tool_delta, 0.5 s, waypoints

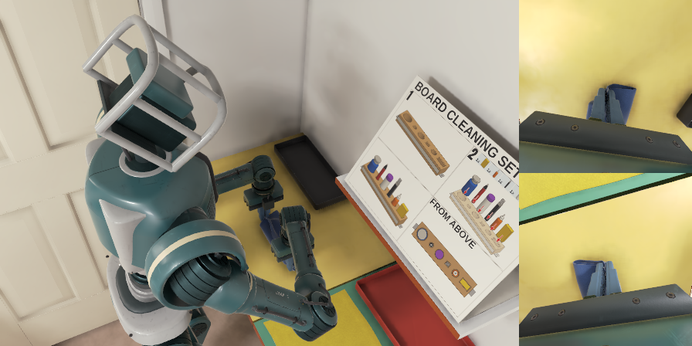R 84 1270 868, 2 100 -1, -91 1 -42, 5. L 5 1271 1053, 1 100 0, 91 -1 41, 5. Base. Camera 2078, -1 72 70, 100 1 0

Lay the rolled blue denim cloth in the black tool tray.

R498495478506500500499 L499506479495500499499 B500500500
